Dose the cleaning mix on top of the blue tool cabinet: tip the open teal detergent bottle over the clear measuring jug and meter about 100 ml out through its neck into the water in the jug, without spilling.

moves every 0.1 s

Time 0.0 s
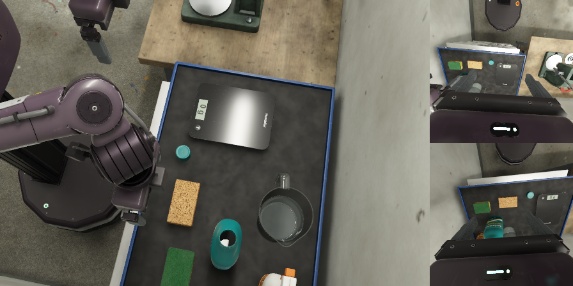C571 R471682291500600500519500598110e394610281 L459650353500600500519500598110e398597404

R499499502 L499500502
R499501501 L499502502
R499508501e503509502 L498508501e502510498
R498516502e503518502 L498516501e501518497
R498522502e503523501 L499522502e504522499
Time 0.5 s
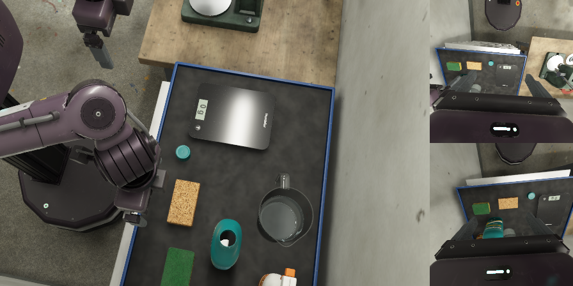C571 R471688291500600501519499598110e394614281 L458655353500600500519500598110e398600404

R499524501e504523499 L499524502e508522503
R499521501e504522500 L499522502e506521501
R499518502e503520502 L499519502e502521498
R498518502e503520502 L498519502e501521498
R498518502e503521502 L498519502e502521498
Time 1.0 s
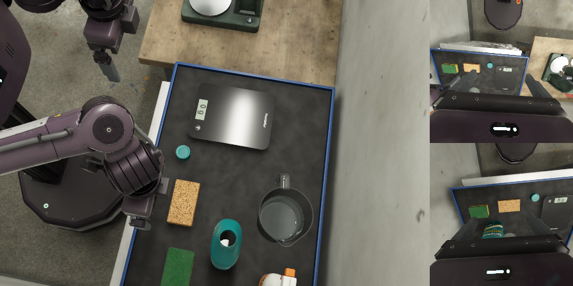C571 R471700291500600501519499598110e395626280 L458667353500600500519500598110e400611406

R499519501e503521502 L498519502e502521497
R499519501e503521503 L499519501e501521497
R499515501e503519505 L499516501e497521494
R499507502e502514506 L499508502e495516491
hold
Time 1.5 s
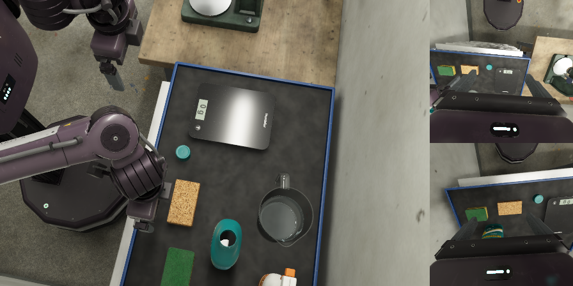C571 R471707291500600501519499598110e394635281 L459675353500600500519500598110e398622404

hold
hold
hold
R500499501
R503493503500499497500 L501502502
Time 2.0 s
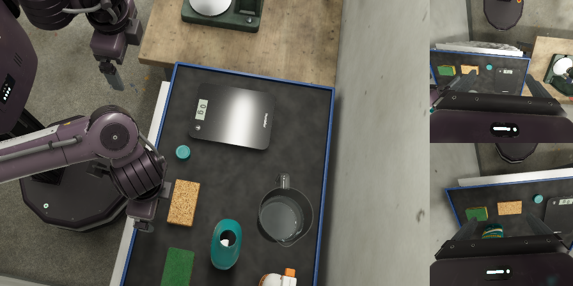C571 R471707291500600501518499598110e395635281 L459675353500600500519500598110e398622404

R508485507499497494500 L502503503499500499500
R515474513499495491500 L504505504497500498500e513501517
R521464518499494488500 L507507505497500498500e515502521
R523459520498493485500 L508509505497500498500
R523457521497493484500 L509509504496499497500
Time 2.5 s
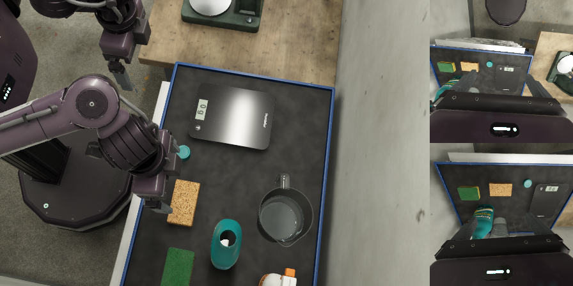C571 R482689299522597499507499600110e392632285 L463679355503600496519504598110e404622413

R523458520498494484500 L508509503496499497500
R522459521498494484500e495493510 L508508504497500497500
R521462521498495484500 L509508504497500497500
R521464521498496483500e502500502 L509509504496500497500
R522467520498497483500 L508508504496500497500
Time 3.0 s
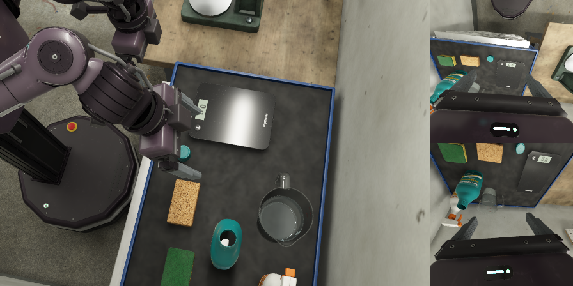C571 R495668310551586498498503600110e389629288 L468684356509599489519509598110e412625424

R523471519499498483500e506504498 L509508504496499498500e515509514
R524475518500499483500e508507495 L509508504497499498500e514509513
R524479516501500483500 L509509504497500497500
R523482514503502483500 L508509503496500497500
R521486514504503483500 L508508504496500497500
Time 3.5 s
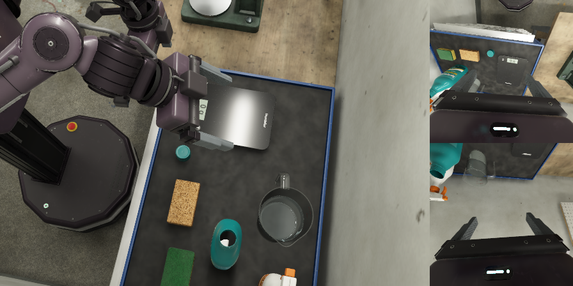C571 R509656318576566499500502600110e391631286 L474689358513597482518515597110e418629432

R520490513506504484500 L508507504497500497500
R519493511508505484500 L508508503497499498500
R517496507509506485500 L508508503496499498500
R515498506509506486500 L509508503496500497500
R511499505510506487500e512515491 L509508504497500497500
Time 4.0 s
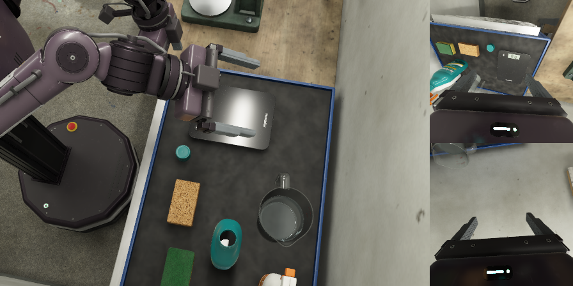C571 R519654323591542498509485598110e395635283 L479694360518595476519521596110e422633439

R508501504511506488500e514519488 L508508504497500497500
R506502501512507489500e515519488 L508508503496500497500e511512511
R504502500512507490500e514519489 L508508503496500497500e513514511
R503504499512506490500e512520489 L509508504497499497500e511514510
R501505498513506490500e512521489 L509508504497499497500e509513509
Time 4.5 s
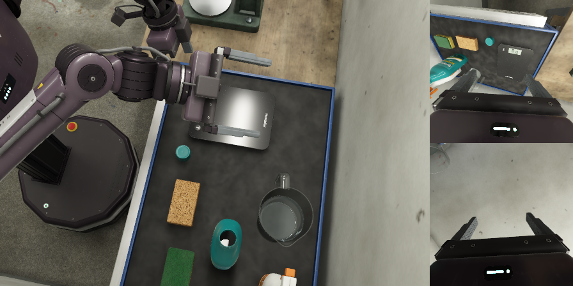C571 R523655323597524493516460590110e401645276 L485698362524592470519526595110e426639446

R498505496513507491500e511521490 L508508503496500498500
R496506494513507492500e512523490 L508508503496500498500
R495507494513507492500e514529489 L508508504497500497500
R493509493514508491500e516538488 L508508504497500497500
R490512490513509492500e517549488 L509508504497499497500
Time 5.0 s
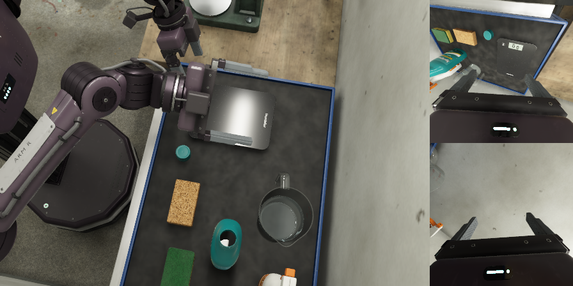C571 R520660320598511483520435574110e407660269 L490703364528589464520531593110e428644451

R487514487512510493500e516555490 L509507503496499497500
R485515485513510493500e512553492 L509507503496500497500
R482516485513510494500e507552496 L508508504497500497500
R480517486513510495500e506552500 L508508504497499498500
R480518486514509496500e502551502 L508508503496499498500
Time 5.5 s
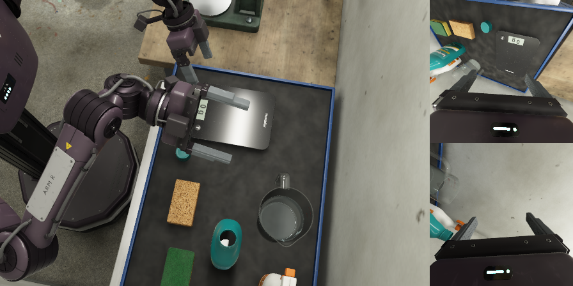C571 R512669311594507467523417551110e413690265 L496708365532585458521537591110e430649456

R480519487514509497500e499549505 L509507503496500497500
R479520487515509498500e497547507 L508507504497500497500
R478521488515508499500e494543508 L508508504497500497500
R479521489515507500500e491538506 L508508503497500497500
R480520490516507500500e489532505 L509507504496499497500
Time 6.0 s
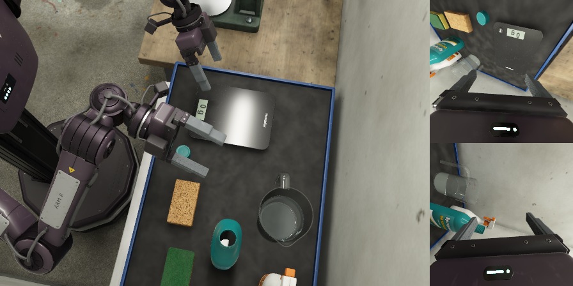C571 R501681304589516457527406521110e411717269 L501712367537580453523541588110e430654460

R481520491516506500500e488528504 L509507503496499497500
R483520492515505501500e488525504 L509508503497500497500
R484519493516505501500e488522504 L508508503497500497500
R485519494516505500500e488520504 L508507503496500498500
R486518495516504500500e488520505 L509507504496500498500
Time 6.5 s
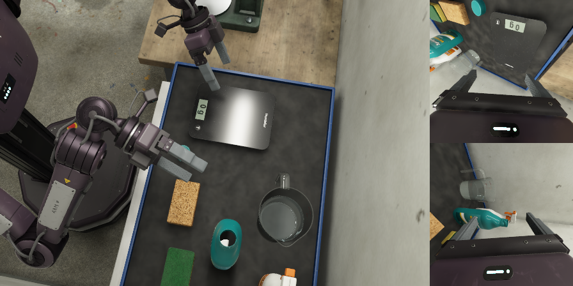C571 R492692300584531456529405489110e404732272 L507717369541575448524546585110e431659464

R488516496516503500500e488519506 L509508504497499497500
R490516496516503500500e488519509 L508507504497499497500
R491515496517502500500e489520512 L508507503496500497500
R491515497517502499500e489520514 L509507503496500497500
R493514497517503498500 L509507503497499497500
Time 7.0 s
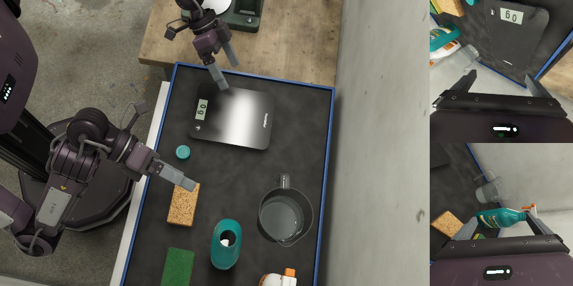C571 R487702298583543464526414457110e397744279 L513722371545569443526551582110e432664467

R494513496517503498500 L508507503497499497500
R495512495517503498500 L508507503497500497500
R497511496516503498500 L507507504497500498500
R498509496516503497500 L505505503497500498500
R499509495517503496500 L503503501
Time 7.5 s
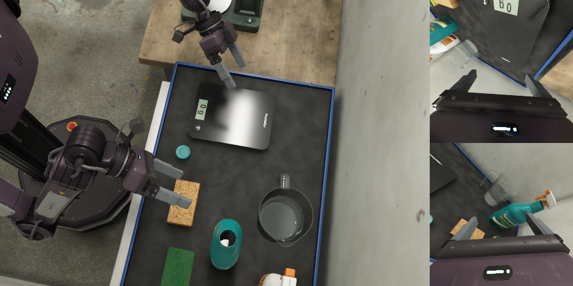C571 R486708296583549475519431430110e391753289 L517726372548564440528554579110e432668469

R500508493517503495500
R500508492516504495500 L499500499
R501508491516504494500
R502508490516505494500
R502509489515505494500
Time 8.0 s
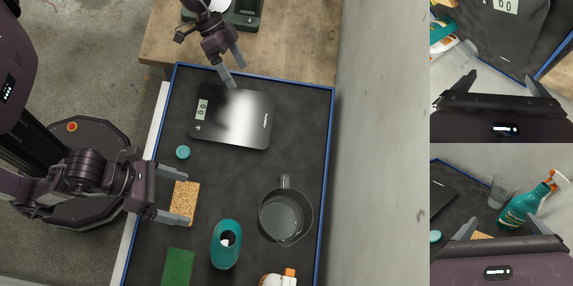C571 R487713291587546483507455411110e386759303 L517726372548564440528554579110e432669469

R502509488515506494500
R502509487515507493500
R502509486514507493500e492503522
R501511485514508493500e492502520
R501512484514508493500e492501517
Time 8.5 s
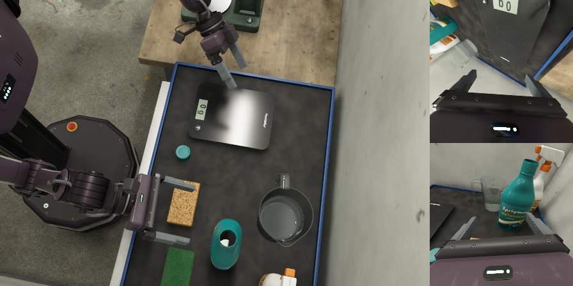C571 R489719284591539483490482402110e381762317 L517726372548564440528554579110e432669469

R501513483513509493500e492502510
R500512484511508494500e491503503
R499510488508506496500e493503498
R499506492506504497500e495502496
R499502495e498501497
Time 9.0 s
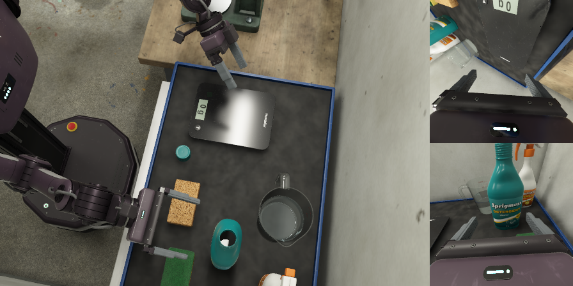C571 R490724277592534479478500402110e377763320 L517726372548564440528554579110e432669469

Re500500498
Re500500498
R499500500500501500500e501500498
Re501500499
R498499500500500500500
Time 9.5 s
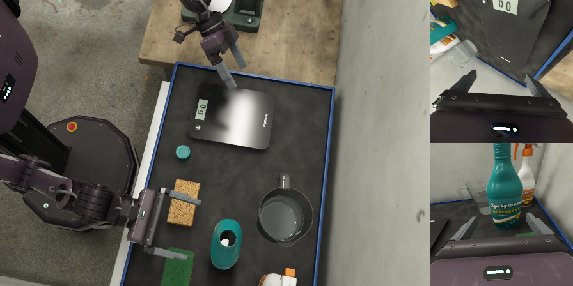C571 R490724277591534478477500403110e376763320 L517726372548564440528554579110e432669469

hold
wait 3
L498498500
R498499499 L497498499
hold
hold
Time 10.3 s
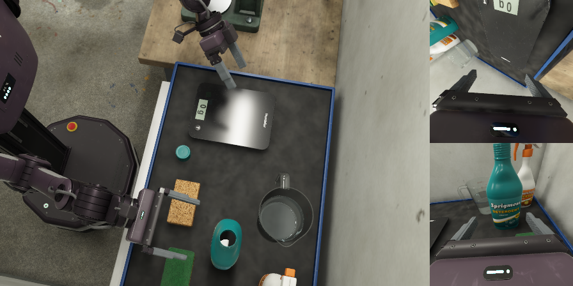C571 R489724277591534478477500403110e377763321 L517726372548564440528554579110e432669469

hold
R503500497498499500500
R507501495495498500500
R514503492493496499500e510497496
R520505488493496498500
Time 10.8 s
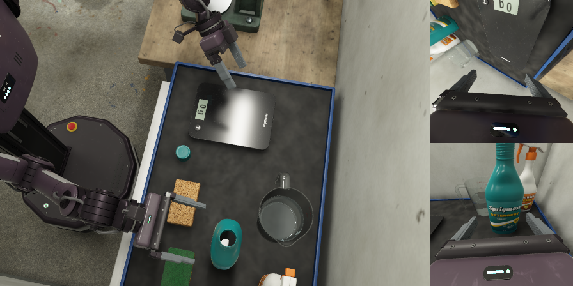C571 R494725274593532480481492402110e379762320 L517726372548564440528554579110e432669469

R524507487497497497500
R526507488500498495500
R526507491503500495500e515494496
R524506494504501497500e515494493
R521505495504501498500e515494494
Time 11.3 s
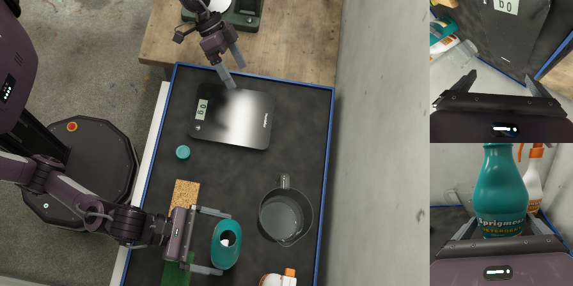C571 R509729269595526482482496402110e387759318 L517726372548564440528554579110e432669469

R517503496504501498500
R512501497503501499500
R507500498e509494502
R502500499e506496504
Re503498501
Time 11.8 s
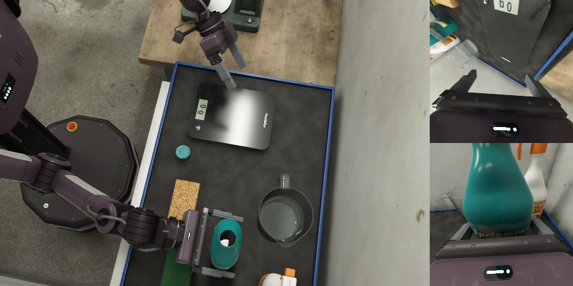C571 R514731268595526482481499402110e392757319 L517726372548564440528554579110e432668469

hold
hold
R499499500501500500460
R499499500501500500460
R499499500500500500460
hold
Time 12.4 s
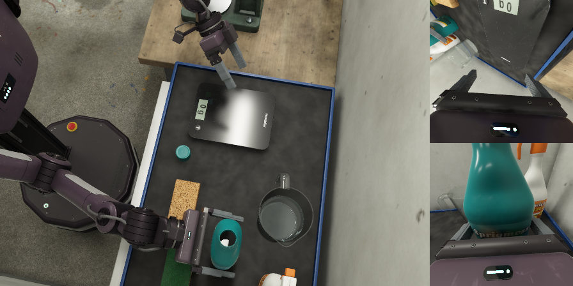C571 R514730268595526482481500402104e392756319 L517726372548564440528554579110e432669469

hold
R499500499500500500460
R499500499500500500490
R499500499500500500490
R499500499500500500490
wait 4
R499495499
R499489499
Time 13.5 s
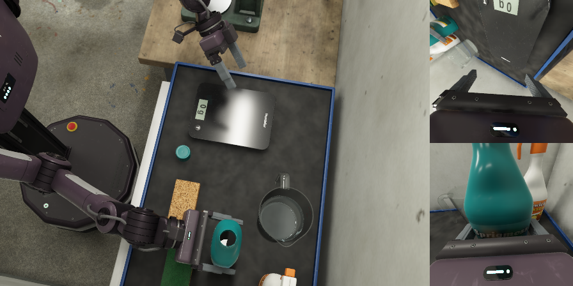C571 R514730268595527482481500402097e393756319 L517726372548564440528554579110e432669469

R498479498499502499500
R497471497498504499500e510495496
R496471494496508500500e509495493
R497475491494511500500e508495489
R498481490492513502500e509495486
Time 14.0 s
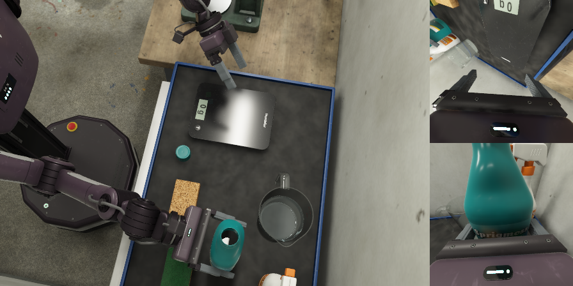C571 R514720265592526470470494405097e396755316 L517725372548564440528554579110e432668469

R499485490491513503500
R500488490491512503500
R499491490490512504500
R499493492489511505500
R499494493489511506500
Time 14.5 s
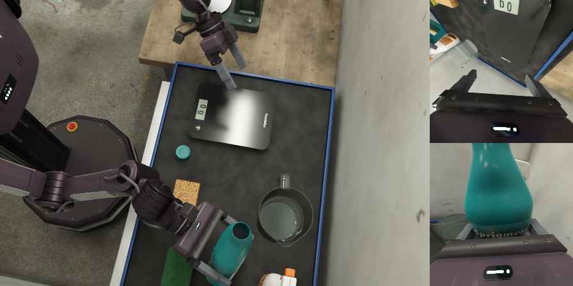C571 R515715260579525445450474417097e401751305 L517726372548564440528554579110e432669469

R500496494489511507500
R500497494489510508500
R500497494490509508500
R499496494490509508500e517482497
R499496495489509509500e517481499
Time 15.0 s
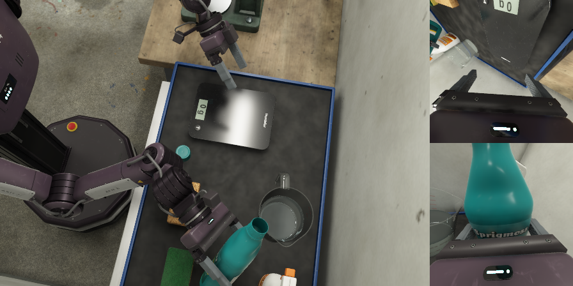C571 R516715256563523426442451435097e410742301 L517726372548564440528554579110e432669469

R498495495489509510500e516481502
R499494497490507510500e515481504
R500491499489505511500e513483504
R501489502489503512500e512484504
R501488503490501511500
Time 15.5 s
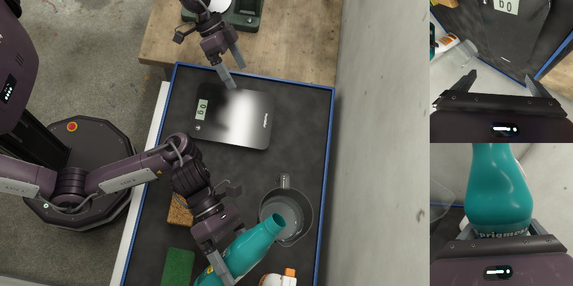C571 R516713254549518415448427455097e417733302 L517726372548564440528554579110e432669469

R500489503492500508500
R499492502495500506500
R499495501497500503500
hold
hold
